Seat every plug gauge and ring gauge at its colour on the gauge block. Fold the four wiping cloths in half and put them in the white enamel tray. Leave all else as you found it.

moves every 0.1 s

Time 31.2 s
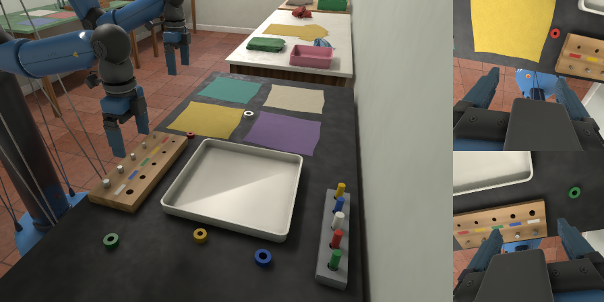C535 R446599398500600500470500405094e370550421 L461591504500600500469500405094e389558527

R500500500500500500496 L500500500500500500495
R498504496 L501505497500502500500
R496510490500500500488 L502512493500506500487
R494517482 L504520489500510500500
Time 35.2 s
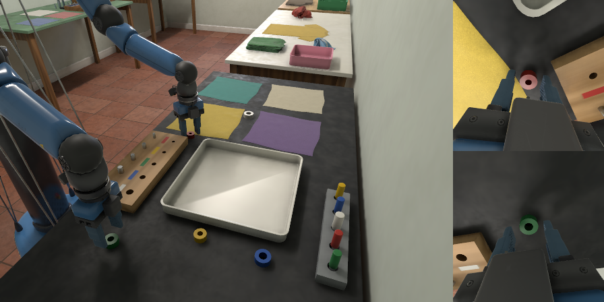C535 R435640363501600499470500405050e373549403 L471644481500600500416500446044e405553514

Re492528505 Le491527505
Re493527505 Le492526504
Re495525504 Le494525504
Re496524503 Le495524503
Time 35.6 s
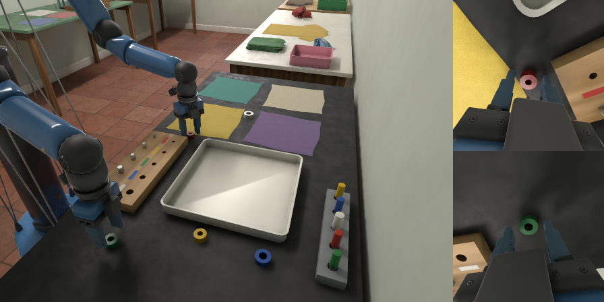C535 R435640363501600499470500405050e369562406 L471644481501600500416500446044e401565516

Re497523502 Le496523502
Re498521502 Le497521502
Re498518501 Le498518502
R499501501e499514501 L500500500e499514501
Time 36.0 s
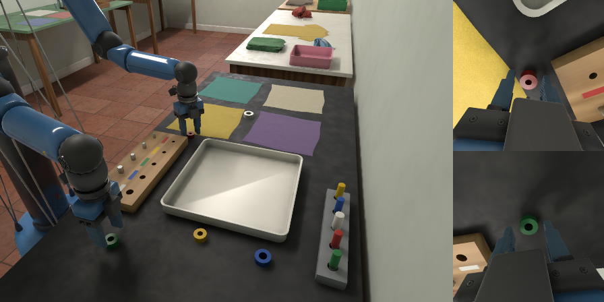C535 R435640363501600499470500405050e368571406 L471644481500600500416500446044e399574517

Re500511501 L500501500e499511501
R500500500 Le500508501
hold
hold
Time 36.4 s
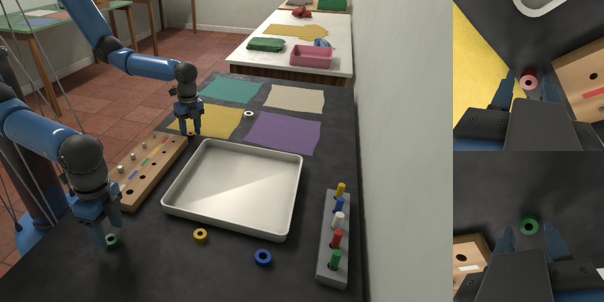C535 R435640363501600500470500405050e367575407 L470645481500600500416500446044e399578517

hold
hold
R500504500 L500501500
R500508500 L500502500500501500500
R500511500 L499503500
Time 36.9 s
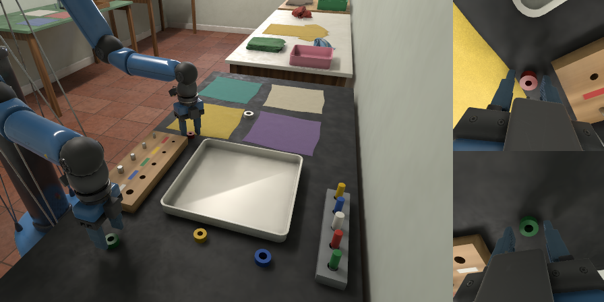C535 R435642363500600500470500405050e368574407 L471645481500600500415500447044e399578517

R500513500501500501500 L499503500
R499511500 L499503500
R500507500 L500502500
R500503500
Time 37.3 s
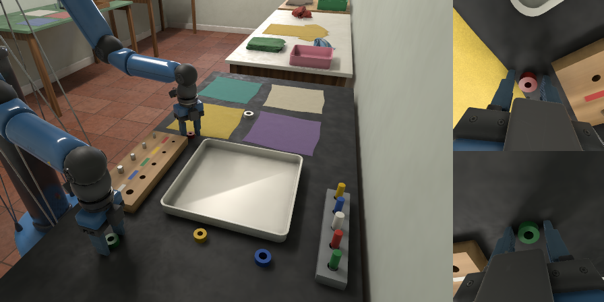C535 R435646363499600501470500405050e369573406 L470646481500600500415500447044e399578517

hold
hold
R500500500500500500496 L500500500499500501496
hold
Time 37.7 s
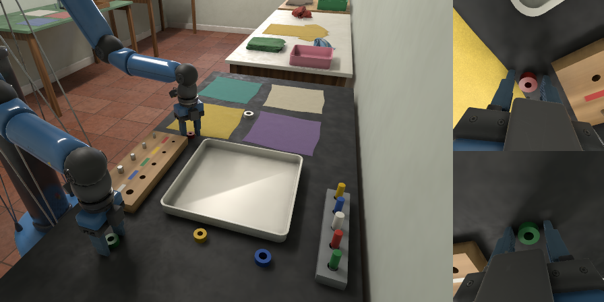C535 R435647363499600501470500405050e369573405 L470646481499600499415499447044e399578517

L500500501500500500500
hold
R500499500500500500496
L499500500500500500496
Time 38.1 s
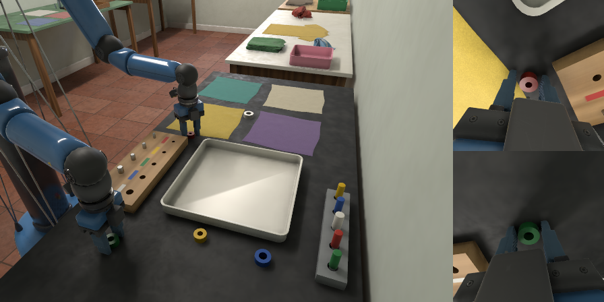C535 R435646363499600501470500405042e369573405 L470646482500600500415500447036e399578517

R500500500500500499496
L500500500500500500496
R499500500500500500496
L500500500500500500496
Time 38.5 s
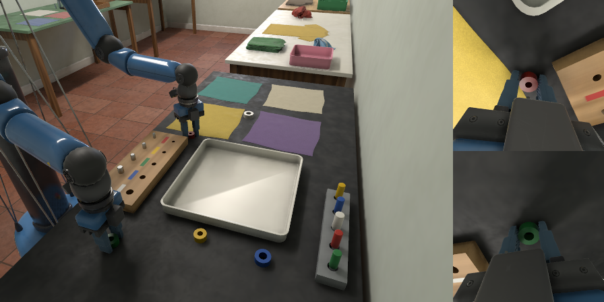C535 R435646363500600501470501405034e369573406 L470646482500600500415500447032e399578517

R500500500500500500496
L499500500500500500496
R500500500500500500496
hold
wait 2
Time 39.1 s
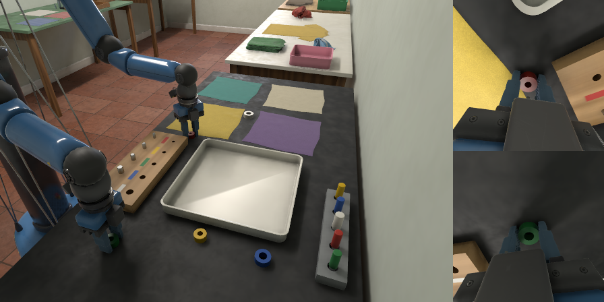C535 R435646363500600501470501405033e369573406 L470646482500600500415500447029e399578517

L500491500
L500481499
L499473499
L496469499
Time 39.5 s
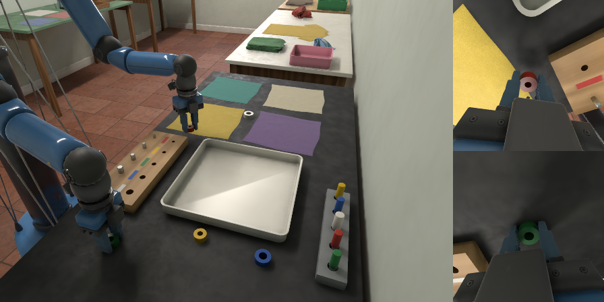C535 R435646363500600501470501405033e369573406 L470637481500600500415500447029e398578517

L489475496
L481484491
L473493488
L468498486
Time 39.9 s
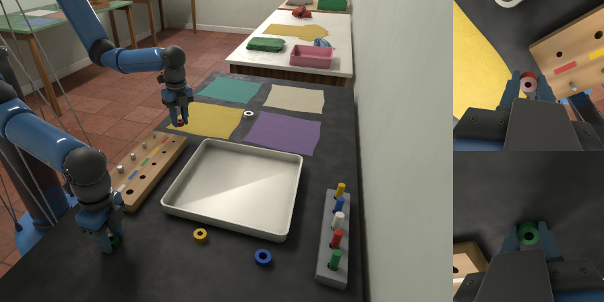C535 R435646363500600501470501405033e369573406 L460631477500600500415500447029e393581517

L466501485
L466501485
L469501486
L473501487
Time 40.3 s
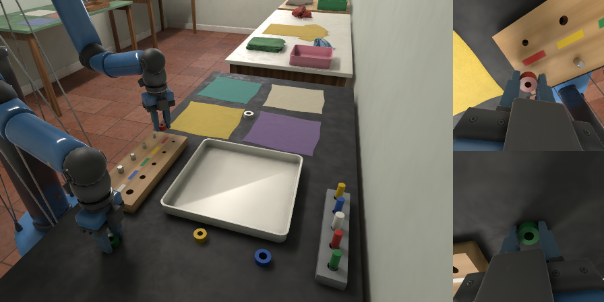C535 R435646363500600501470501405033e369573406 L446632471500600500415500447029e384585518

L478500490
L485500493
L492500497
hold
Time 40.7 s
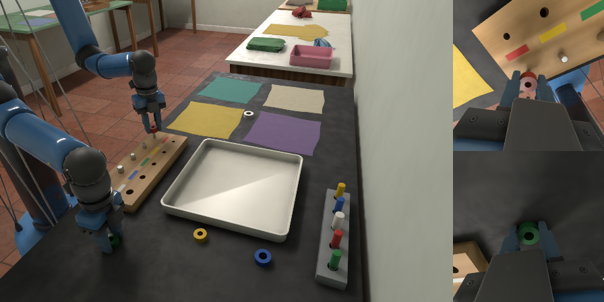C535 R435646363500600501470501405033e369573406 L440632468500600500415500447029e380586518

hold
hold
L500501500
L500503500
L500505500
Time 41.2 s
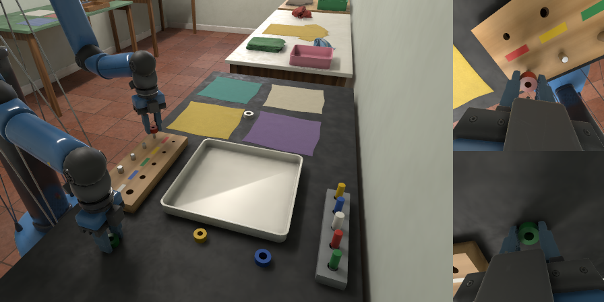C535 R435646363500600501470501405033e369573406 L441633468500600500415500447029e380586518

L500506500
L500506500
L500506500
L500506500
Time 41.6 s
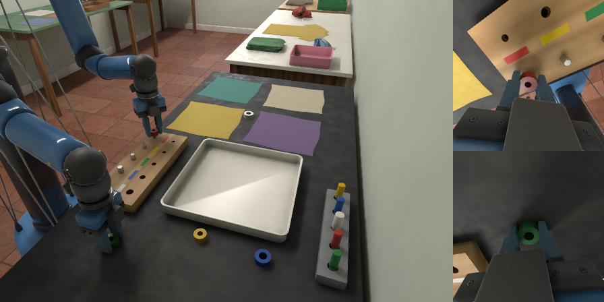C535 R435646363500600501470501405033e369573406 L441635468500600500415500447029e379586519

L500506500
L500506500
L500505500
L500503500
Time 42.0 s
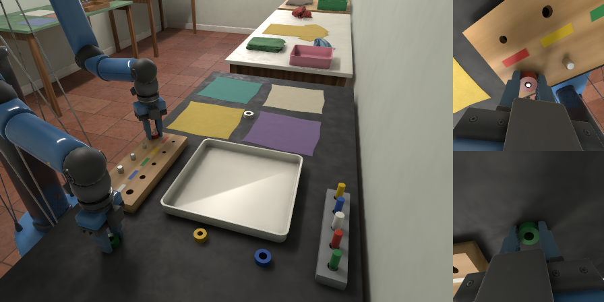C535 R435646363500600501470501405033e369573406 L441638468500600500415500447029e379586519

L500502500
hold
hold
L500500500500500500513
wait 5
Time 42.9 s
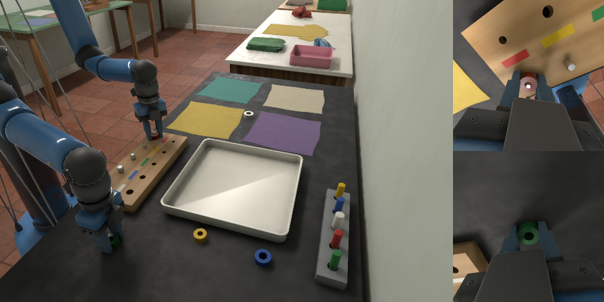C535 R435646363500600501470501405033e369573406 L441639468500600500415500447029e379586519

hold
hold
hold
hold
R500490500 L499490500
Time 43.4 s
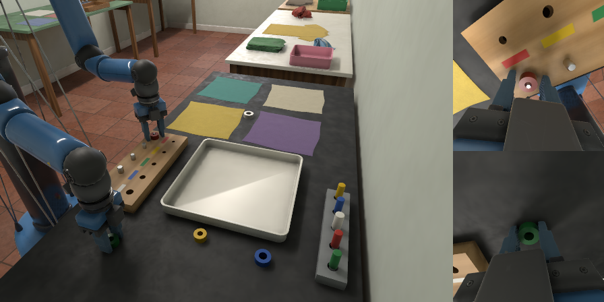C535 R435646363500600501470501405033e369573406 L441639468500600500415500447042e379586519

R500479501 L500480501
R499470502499501500500 L504476506500498500500
R499467506 L509477512500497500503
R499474516 L517486522500495500500
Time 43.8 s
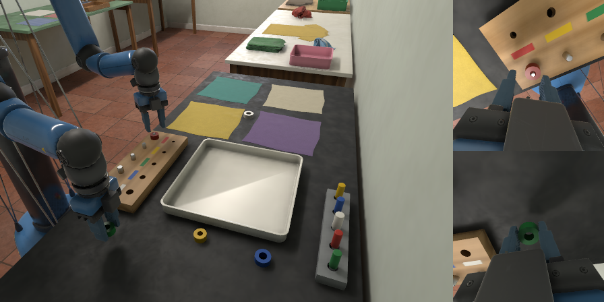C535 R435635364500600499469500405033e367575407 L443629471500600500417500445042e381586519

R499485527 L523497530500493500504
R498494535 L526502533500492500500
R498498540 L526502533500492500500
R498501541 L526501533501492500500
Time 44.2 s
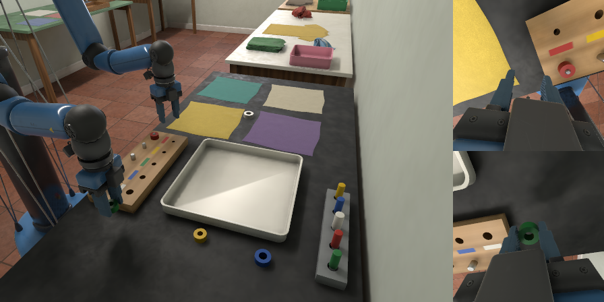C535 R434631379500600499469499405033e363580415 L454629484500600499424499436046e385586522

R497501541 L526501533501492500504
R497500541 L525501533500492500500
R497500541 L525502533500492500500
R498501541 L526502533501492499500
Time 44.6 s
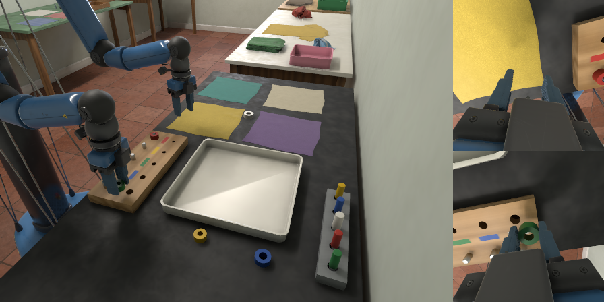C535 R433631395500600499469499405033e358584423 L464630497499600499431499428050e391584526

R498501541 L526501533501492499503
R497500541 L526501533500493500500
R497500542 L526501533500493500500
R498500541 L525501533500492499500
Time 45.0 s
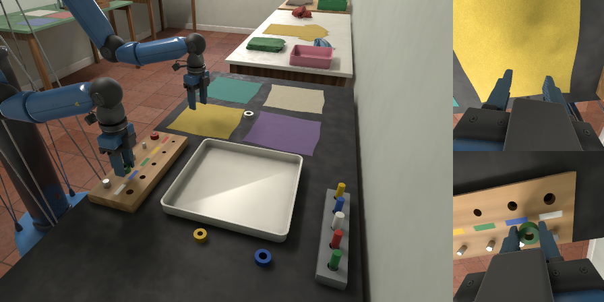C535 R432631415500600499469499405033e354586430 L477631514499600500441499419053e399580530

R498501540 L525501533500492499503
R498500538 L523501530501493500500
R498500533 L521501526501494500500
R498500526 L516501520500495500500
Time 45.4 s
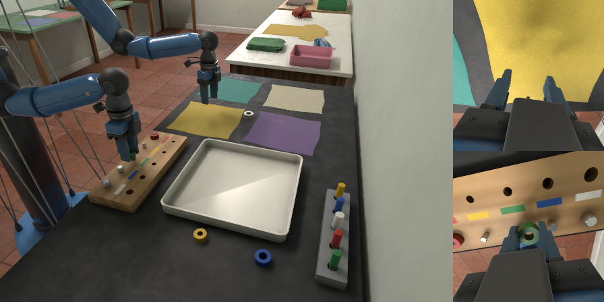C535 R431632432500600499469499405033e352587435 L487632528499600500450500413056e408575534

R498500518 L511500514500496499500
R499500509 L506499508
hold
R500499500
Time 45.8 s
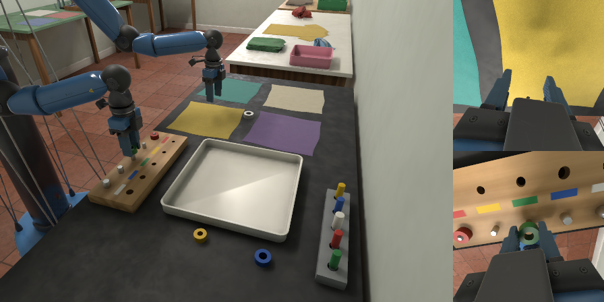C535 R430632437500600500469500405033e351587436 L490632532500600500454500411056e410573535

hold
hold
R500501499
R500503499500499500500
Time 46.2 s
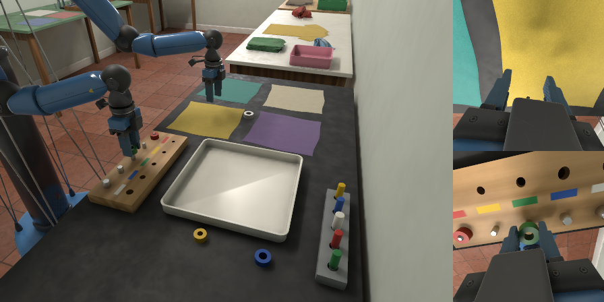C535 R430632437500600500469500405033e352587436 L490632532500600500454500411056e410574535

R499504499
R499505499
R500506500
R500507500
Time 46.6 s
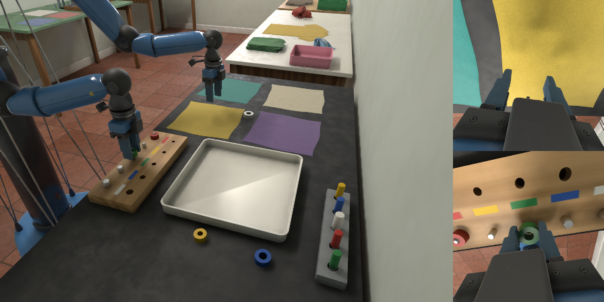C535 R430635437500600500470500405033e351587436 L490632531500600500454500411056e410574535

R500506500
R500506500
R500505500
R499505500
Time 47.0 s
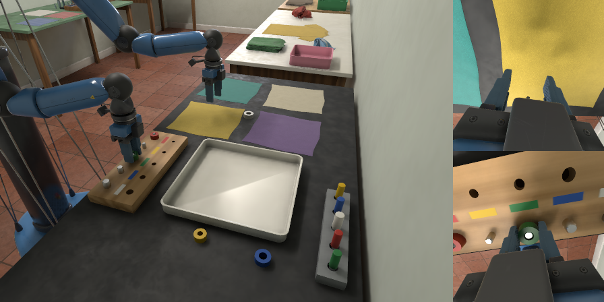C535 R430638437500600500470500405033e351587436 L490632532500600500454500411056e410574535

R499504500
R500502500
hold
hold
hold
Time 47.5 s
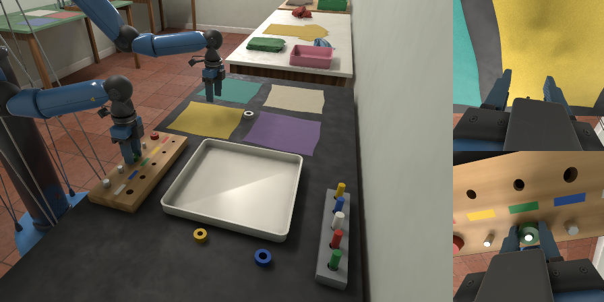C535 R430639436500600500470500405033e351587436 L490632531500600500454500411056e410574535

R500500500501500500513
hold
hold
hold
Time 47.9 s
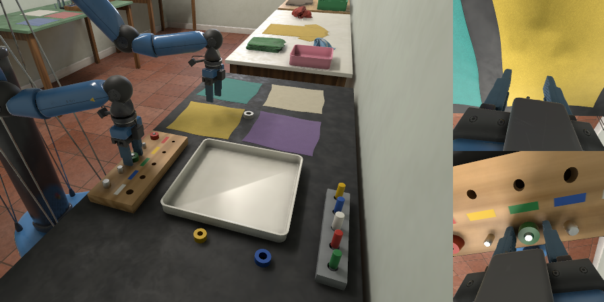C535 R430639436500600501470501405046e351587436 L490632531500600500454500411056e410574535

hold
hold
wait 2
R499490500
R500480499
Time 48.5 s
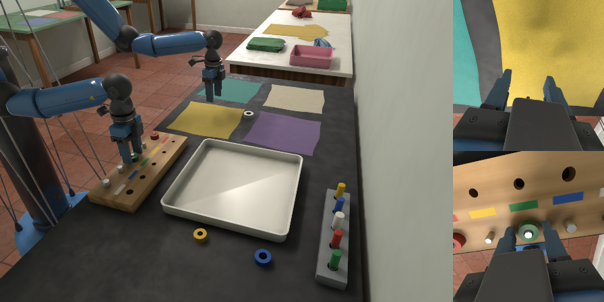C535 R430636436500600501470501405046e351587436 L490632531500600500454500411056e410574535

R502476494
R504477487
R508486476
R511495466
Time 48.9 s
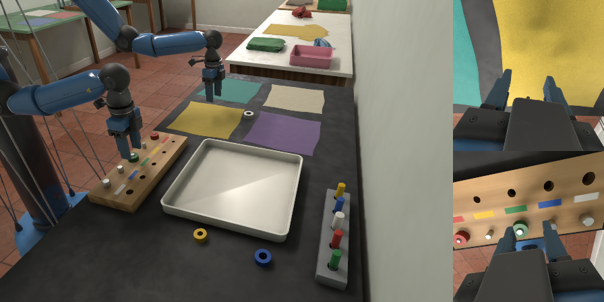C535 R433628428500600501470501405046e354586434 L490632532500600500454500411056e410574535

R512500461
R513501460499500500500
R513502461
R513501461
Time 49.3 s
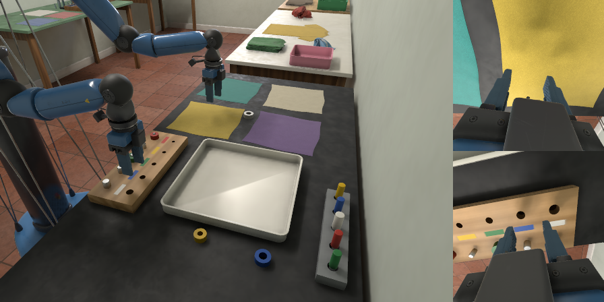C535 R439629411500600500470500405046e361583428 L490632531500600500454500411056e410574535

R512501461
R512501461
R512501461
R512501461
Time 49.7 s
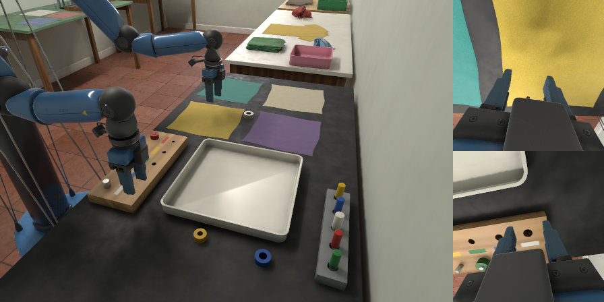C535 R444630393500600500470500405046e368578420 L490632531500600500454500411056e410574535

R511501464
R511501469
R508500476
R505500483
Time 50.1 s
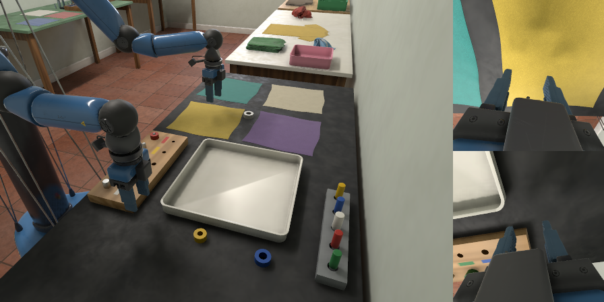C535 R449630381500600500470500405046e375572413 L490632531500600500454500411056e410574535

R502500491
hold
R500499500
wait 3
B501500500
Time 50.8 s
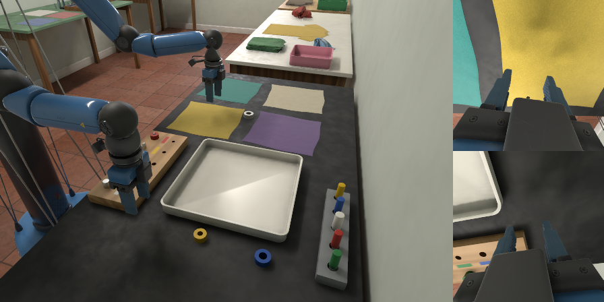C535 R449630379500600500470500405046e376571412 L490632531500600500454500411056e410574535

B505500500
B510500500
B514500500
B519500500
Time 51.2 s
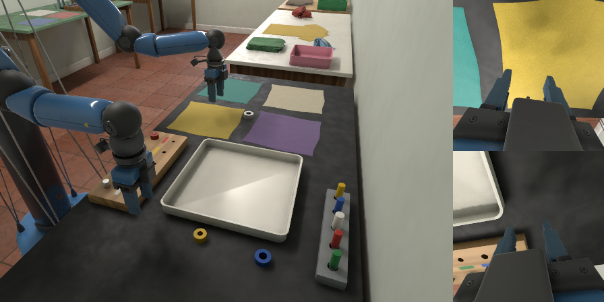C535 R452630378500600500470500405046e380571411 L493631530500600500454500411056e414574534

B523500500
B526500499
B528500499
B530500500
